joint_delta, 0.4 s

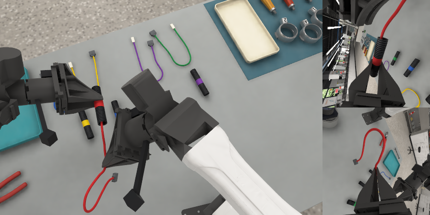R joints 29 -14 106 59 52 55, 235 -53 237, 4 72 -69, 26 66 71, 3. L joints 27 17 96 14 36 70, 387 -50 223, 6 -93 -35, -20 34 -92, 20. Camera 154 -147 760, 32 -8 -94, -22 -98 1

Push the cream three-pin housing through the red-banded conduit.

R500500500499500500497 L500500500500500500495
